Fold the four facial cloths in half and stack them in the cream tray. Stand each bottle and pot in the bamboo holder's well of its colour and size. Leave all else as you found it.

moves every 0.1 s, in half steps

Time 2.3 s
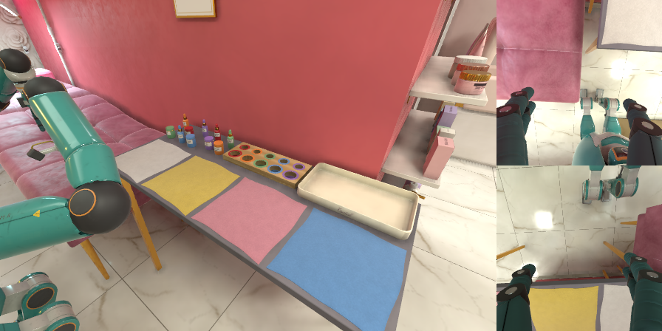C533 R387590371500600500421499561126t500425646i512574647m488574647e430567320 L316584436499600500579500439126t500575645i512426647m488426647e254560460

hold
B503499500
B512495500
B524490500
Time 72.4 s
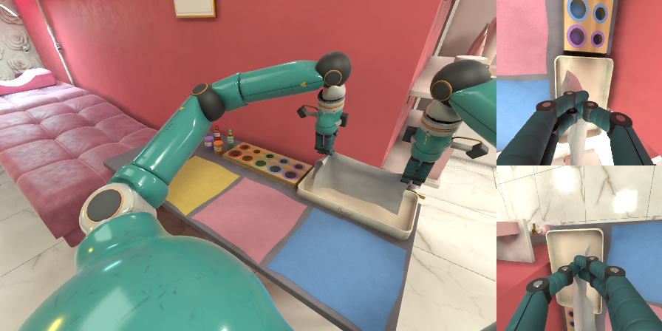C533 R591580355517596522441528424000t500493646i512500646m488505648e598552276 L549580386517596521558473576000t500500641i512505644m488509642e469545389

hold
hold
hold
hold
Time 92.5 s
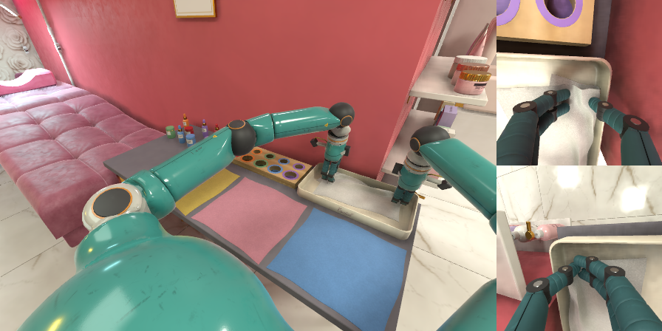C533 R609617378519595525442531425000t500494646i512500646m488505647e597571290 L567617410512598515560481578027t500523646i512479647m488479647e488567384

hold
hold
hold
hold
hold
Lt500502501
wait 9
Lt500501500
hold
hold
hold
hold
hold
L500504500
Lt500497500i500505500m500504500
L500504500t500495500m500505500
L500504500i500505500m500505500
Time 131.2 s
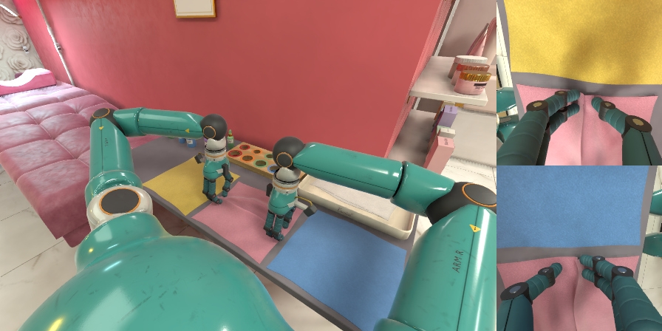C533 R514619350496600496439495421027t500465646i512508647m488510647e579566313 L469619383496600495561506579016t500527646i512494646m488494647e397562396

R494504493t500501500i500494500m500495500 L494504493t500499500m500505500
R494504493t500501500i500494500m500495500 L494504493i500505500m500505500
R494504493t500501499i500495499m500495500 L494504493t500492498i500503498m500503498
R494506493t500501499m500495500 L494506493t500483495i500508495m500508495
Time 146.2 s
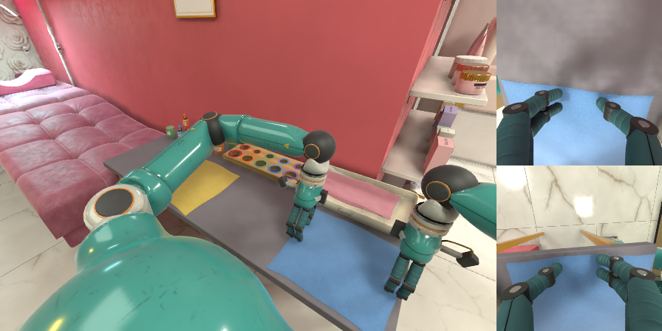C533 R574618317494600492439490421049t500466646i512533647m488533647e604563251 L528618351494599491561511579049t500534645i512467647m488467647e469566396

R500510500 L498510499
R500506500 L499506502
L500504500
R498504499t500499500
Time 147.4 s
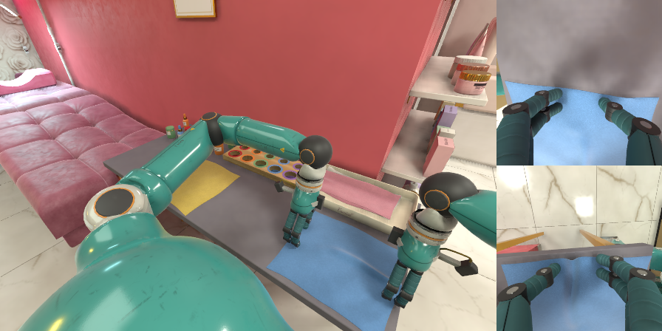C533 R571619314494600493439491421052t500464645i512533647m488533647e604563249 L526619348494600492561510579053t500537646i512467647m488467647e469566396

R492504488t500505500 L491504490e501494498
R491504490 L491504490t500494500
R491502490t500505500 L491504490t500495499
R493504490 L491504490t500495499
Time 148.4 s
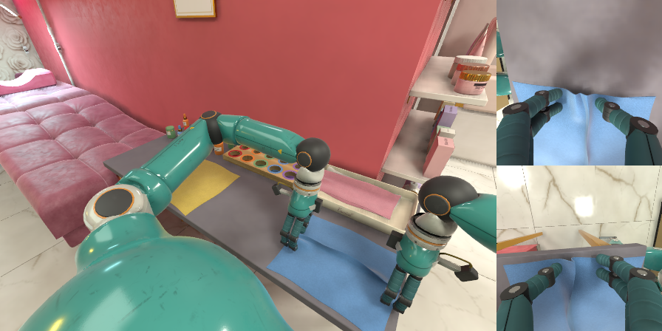C533 R570619311494600493439491421050t500466646i512533647m488533647e604563247 L524619345494599492561510579047t500532645i512467647m488467647e469565396

R498502499503500497500t500506499i500495499m500496499 L496502498500500500500
R497500503510500493500t500501500i500497500m500497500 L495502498501500498500
R498500504510500493500t500508498i500494499m500495499 L496502498503500497500t500500501
R501500503508500492500t500501500i500499500m500500501 L498502499505500498500t500495501i500504500m500504500
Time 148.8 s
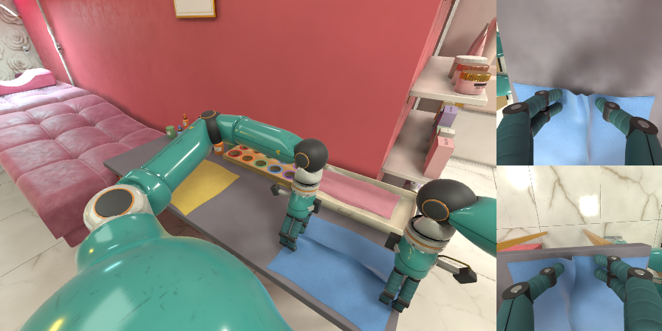C533 R569619312498600498439497421043t500469645i512529647m488529646e604563246 L523619345495600493561509579048t500532645i512467647m488467647e468565397

R501504503507500494500i500501500 L498502499505500498500t500495500i500505500m500505500
R499506502 L498502499503500497500t500494500i500505500m500505500
R500504500503500499500 L499502497t500494500i500505500m500505500
Rt500504500i500496500m500495500 L499502497t500494500i500505500m500505500
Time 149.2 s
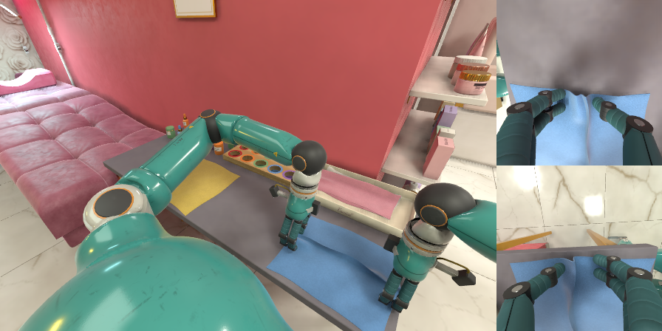C533 R569619312501600502439502421041t500470645i512528646m488529647e604563245 L523620345497600496561505579039t500528646i512472647m488472647e469564396

R501504503 L499502497t500494500i500505500m500505500
R503504503t500504500i500495500 L497502497t500493499i500505500m500505500
R504504506t500504500i500495500m500499500 L497502497t500493499i500505500m500505500
R506504507t500504500i500495500 L497502497t500494500i500505500m500505500
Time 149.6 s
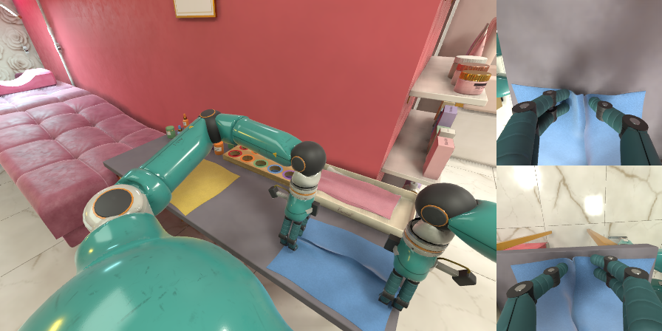C533 R570619312501600502439502421034t500475645i512523646m488529647e604563245 L523620344497600496561505579025t500521646i512479647m488479647e469564396

R506504507501500498500t500504500i500495500 L497502497497500501500t500495500i500505500m500505500
R504504506t500504500i500495500m500498499 L498502495t500495500i500505500m500505500
R504504506t500504500i500495500m500499499 L496502494t500494500i500505500m500506500
R504504506t500504500i500495500 L496502494499500502500t500494500i500505500m500506500
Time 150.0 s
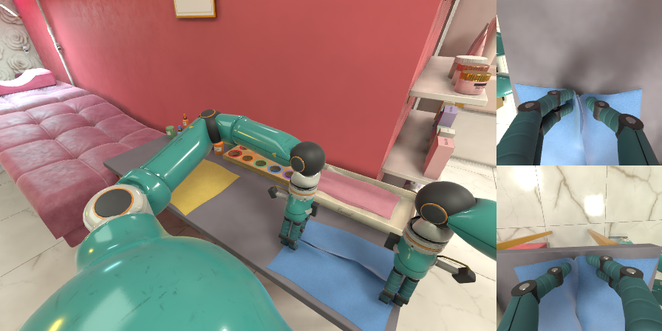C533 R570619313501600502439502421029t500480645i512518646m488533647e604563246 L522619343497600496561505579017t500518646i512484647m488484647e469564396

R504504506t500504500i500495500m500499500 L495502496t500493499i500505500m500506500
R507504505t500504500i500495500m500500501 L497502497497500503500t500493499i500506500m500506500
R506504507t500504500i500499499 L497502497t500493500i500506500m500506500
R506506507t500504500i500498499 L497502497t500494500i500506500m500506500
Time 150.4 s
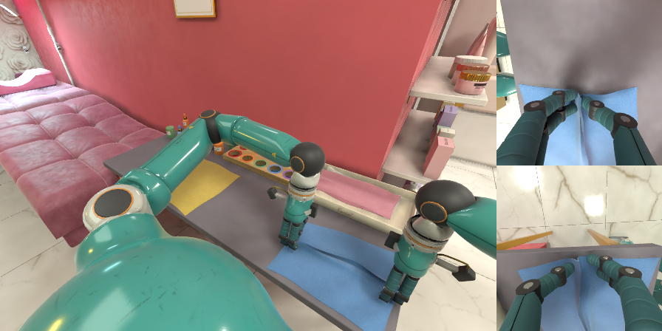C533 R571619314501600502439502421024t500485645i512518647m488534647e604563246 L521619342496600494561507579003t500511646i512490647m488491647e469565396

R506506507t500504500m500499499 L497502497t500494499i500506499m500506499
R505506504t500504500m500499499 L496504494t500496499i500507499m500507499
R505504504t500504500m500499499 L496504494i500507499m500507499
R507504505t500504500m500499500 L496504494t500495498i500503499m500504498
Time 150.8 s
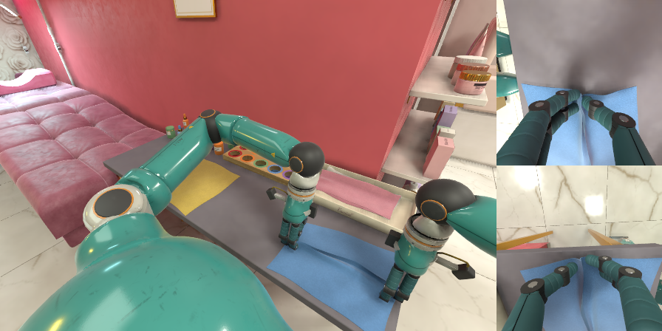C533 R571619315501600502439502421021t500489645i512517646m488538646e604563247 L521619342496600494561507579001t500512647i512494648m488494648e469564396

R506504507t500504500m500500501 L496506494t500486494i500508496m500509495
Rt500504500i500499500 L496506494t500477489i500514492m500515492
R504504506t500504500m500499500e500494500 L495506496t500473486i500518490m500519490
R505504504t500504500m500499500 L495504496
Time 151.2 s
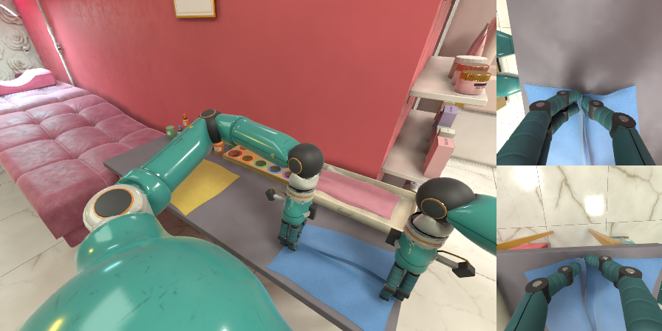C533 R572619316501600502439502421018t500495645i512517647m488542647e604563247 L520619341496600494561507579000t500511647i512495647m488494647e469564396

R505504504t500504500m500499500
Rt500506497i500494498m500492500
Rt500513493i500487496m500485499
Rt500517489i500483494m500479498
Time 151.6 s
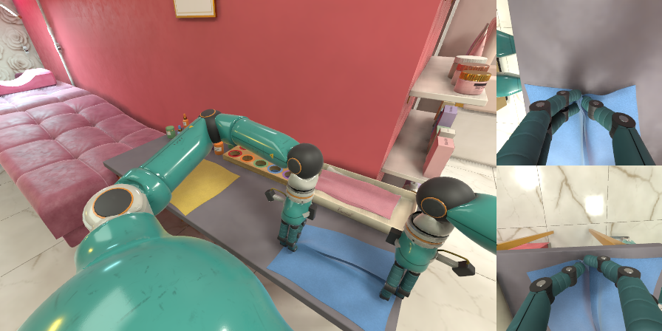C533 R572619316501600502439502421010t500501643i512514646m488542646e604563248 L520619340496600494561507579000t500511647i512495647m488494647e469564396

R502504501m500480497
Rt500514491i500484494m500485497
Rt500514492i500483494
hold
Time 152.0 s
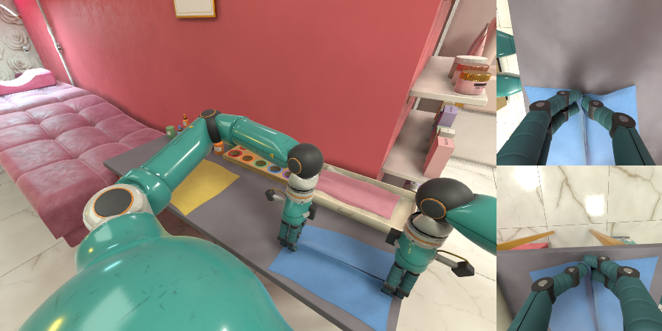C533 R573620316501600502439503421000t500504641i512514646m488524644e604563248 L520619340496600494561507579000t500511647i512495647m488494647e469564396

Ri500482494m500496500
Rt500514492i500481493
hold
Ri500480493m500495499
Rt500513492i500481493m500496499 Lt500475487i500516492m500518491
R502496501t500511493i500482493m500498499 L498498499t500477489i500515493m500517492
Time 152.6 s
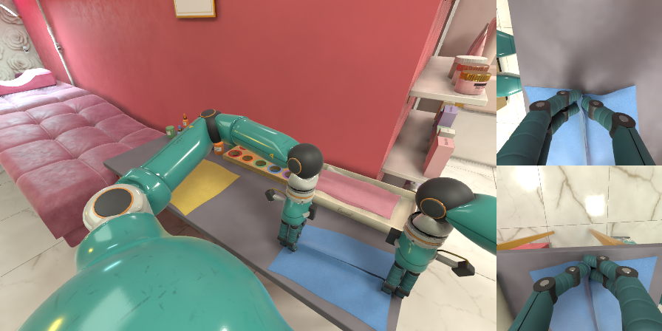C533 R573620316501600502439503421000t500505642i512514647m488522644e604563248 L520619340496600494561507579000t500511647i512495647m488494648e469564396

R502490501503500499500t500510494i500483494m500499500 L500492500502500501500t500478489i500514493m500516492
R502482501503500497500t500509494i500484494m500499500 L501480503503500497500t500479490i500513494m500515493
R502474501503500497500t500508495i500484495m500500501 L503472503506500496500t500480491
R503468503506500496500 L502464505507500494500t500481491i500512494m500514493
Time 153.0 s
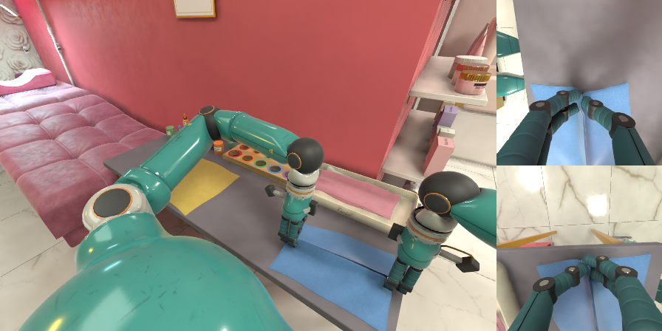C533 R573615317503600505439506421000t500504643i512513647m488523645e604561247 L520615341498600497561503579000t500511647i512495647m488494648e469562396

R505462504506500496500i500485495 L504456506507500494500
R503458503506500496500t500508495m500500499 L504452506509500495500m500514494
R503456503507500494500 L504452506510500493500
R503456503507500494500t500508496 L504452506510500493500t500482492
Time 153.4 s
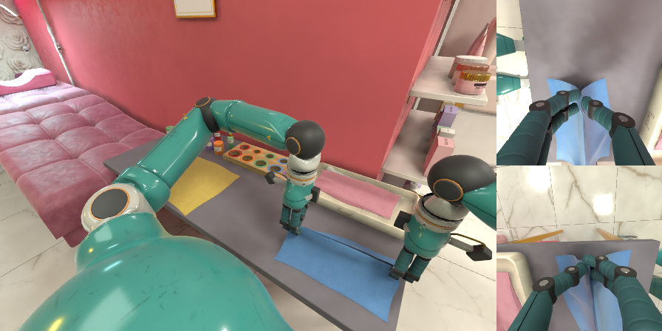C533 R574607318506599509439511421000t500503643i512513647m488523645e603559246 L521606342502600503561496579000t500511647i512495647m488494648e468555394

R505456504505500493500 L506450507510500493500
R505458504505500493500 L505450509510500493500
R505458504507500494500 L505452509508500492500m500513494
R504456506506500496500 L504454511508500492500i500511495
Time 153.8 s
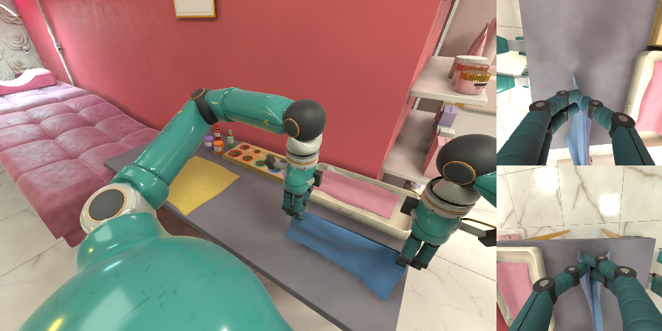C533 R575596319511598515440518422000t500504643i512513648m488524645e602557246 L523594344508599510561487579000t500511647i512495647m488494648e467549392

R503456508506500496500 L506454516510500493500
R502460514507500494500e496484509 L507458525510500493500
R504462519507500494500e496484514 L507464529510500493500
R504466526507500494500e496486524 L508472536510500493500
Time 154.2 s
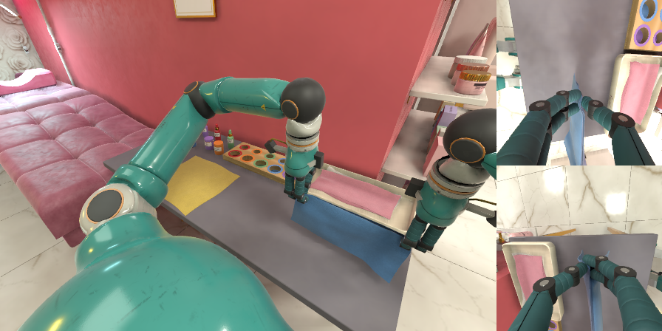C533 R575588322514597519440523423000t500504643i512513648m488524645e602554248 L524586349513598516560480578000t500511647i512495647m488494648e465544391

R501470531507500494500 L507478543510500493500
R502478536 L508486547507500494500
R503482538503500497500 L508492547
R502488540 L508498547503500499500
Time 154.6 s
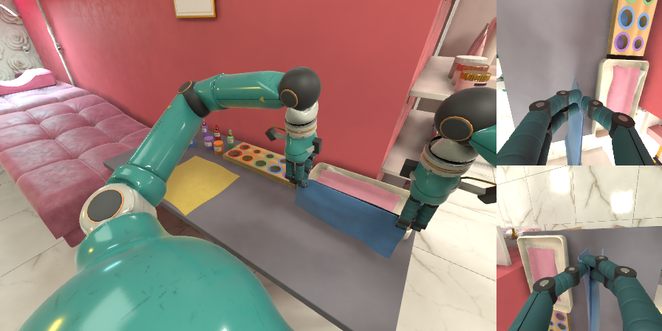C533 R576583330517596523441528424000t500504643i512513648m488523645e601552255 L526583360516597520559474576000t500511647i512495647m488494648e461544393

R502492540 L508500545
R502496536 L506500540
R500498529 L505502533
R500500520 L505502524e490498502
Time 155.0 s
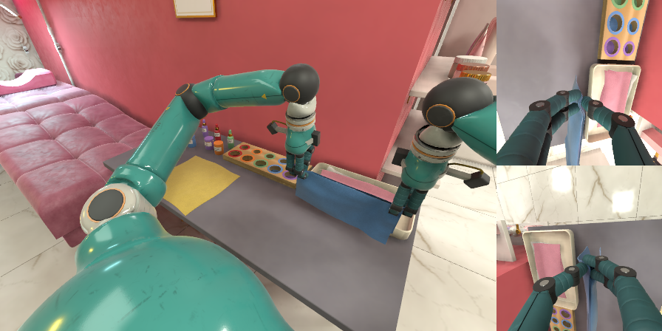C533 R576582338517596522441528424000t500504643i512513648m488523645e601552263 L528583368517596521559473576000t500511647i512495647m488494648e458546395

R500500515 L503500517
hold
hold
hold
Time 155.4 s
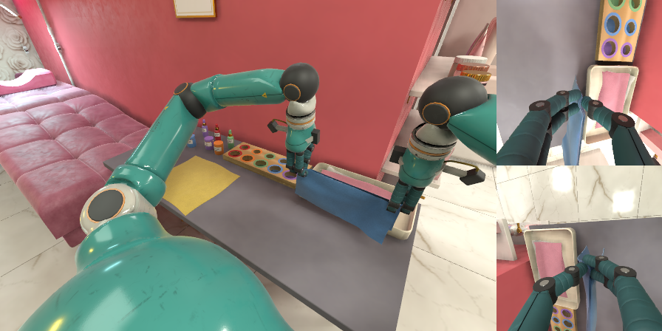C533 R576582339517596523441528424000t500504643i512513648m488523645e601552265 L528583369517596521559473576000t500511647i512495647m488494648e457546395

hold
hold
hold
hold
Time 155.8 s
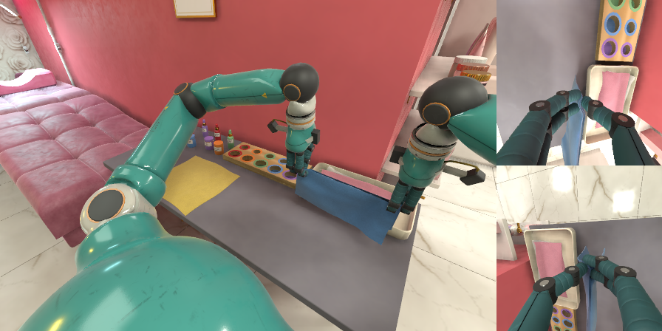C533 R576582339517596523441528424000t500504643i512513648m488523645e601552265 L528583369517596521559473576000t500511647i512495647m488494648e457546395

hold
hold
hold
hold
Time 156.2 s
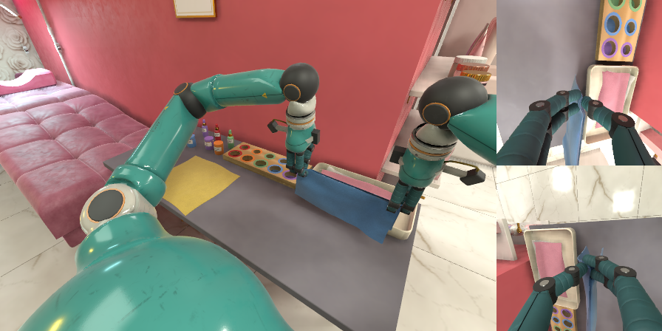C533 R576582339517596523441528424000t500504643i512513648m488523645e601552265 L528583369517596521559473576000t500511647i512495647m488494648e457546395

hold
hold
hold
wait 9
R504504506 L504506506
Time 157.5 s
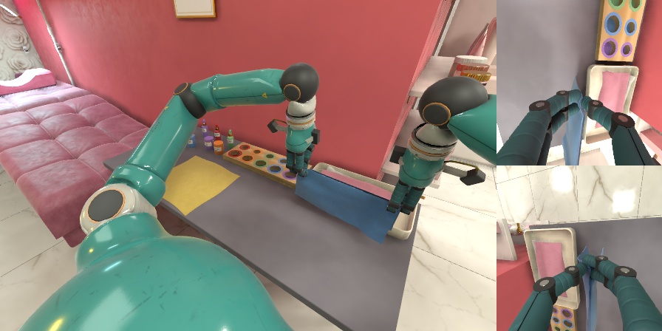C533 R576582339517596523441528424000t500504643i512513648m488523645e601552265 L528583369517596521559473576000t500511647i512495647m488494648e457546395

R510510513 L510510513
R515516520 L515516520
R518518523 L519518526
R521518527 L522522529
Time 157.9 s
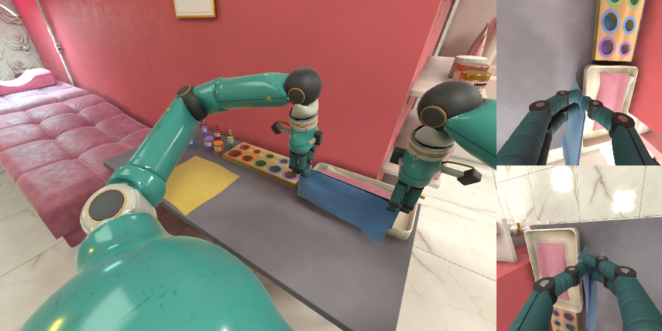C533 R579585343517596522441528424000t500504643i512513648m488523644e601553267 L531586373517596521559473576000t500510647i512495647m488494648e458548396

R522520529e500504511 L522524529
R520522529 L522522529
R520518529 L521520527503498499500
R521518527 L521520527
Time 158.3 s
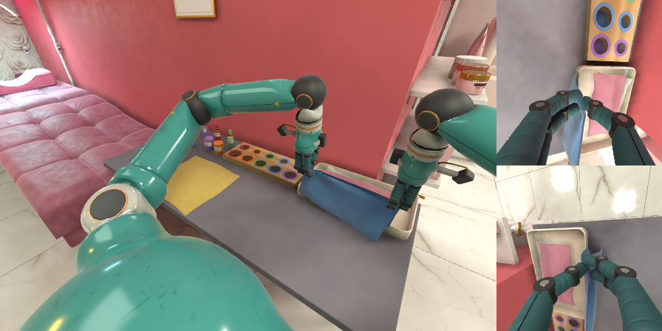C533 R583589349517596522441528424000t500504643i512513648m488523644e601555270 L536590379517596521559473576000t500510647i512495647m488494648e460551396

R521518527 L521518527
R519516526503500499500 L518514528
R519512526 L519512526
R521510527 L521512527
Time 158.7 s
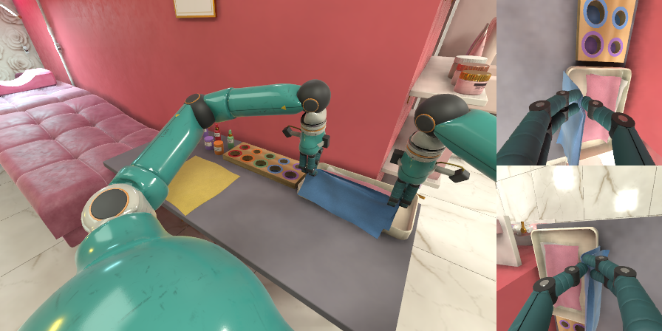C533 R587592354517596523441529424000t500504643i512513648m488523644e601557273 L540594384517596522559473576000t500510647i512495647m488494648e462554396

R521510527 L521510527
R520512529 L520510529501500498500
R521510527 L518510528
R519512526 L519512526
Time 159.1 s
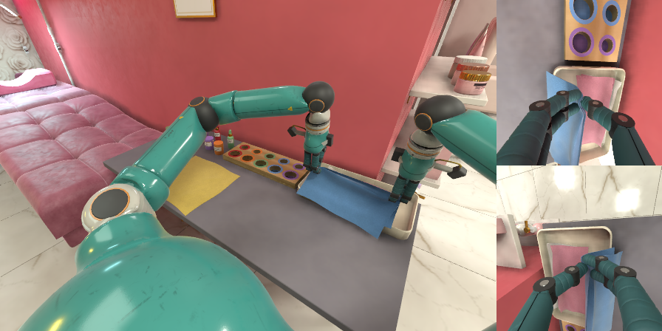C533 R592595360518596523441529424000t500504643i512513648m488523644e600559277 L545596390517596522558472576000t500510647i512495647m488494648e464556396

R519512526 L519514526
R519514526 L519514526503500499500
R517516525503500499500 L517514525
R518516523 L518516523
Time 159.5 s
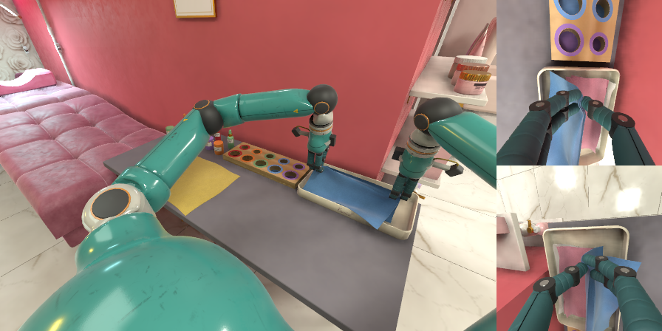C533 R596597365518596523441529425000t500504643i512513648m488523644e599561281 L549599396518596523558471576000t500510647i512495647m488494648e467558396

R518518523e495502515 L518518523
R516520523 L516520523
R514520522 L516522523
R515522520 L517524521
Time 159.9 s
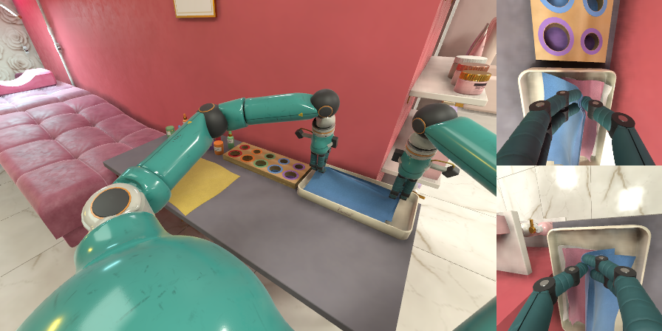C533 R600602371518595524441530425000t500504643i512513648m488523644e598562284 L553603401518596523558471576000t500510647i512495647m488494648e469560395

R517522521 L515522520503500499500
R515522520 L514520522
R513522519 L513520519
R515520520503500499500 L513522519
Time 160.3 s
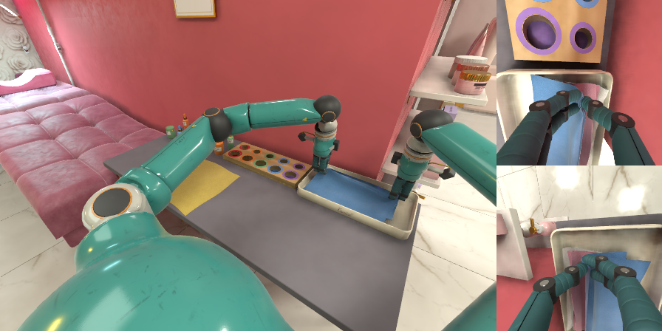C533 R603606375518595524441530425000t500504643i512513648m488523644e597565288 L556607405518596524558470576000t500510647i512495647m488494648e472563394

R513520519 L513520519
R512518516 L512518518
R513516515 L512516516501500498500
R511512514 L511512514
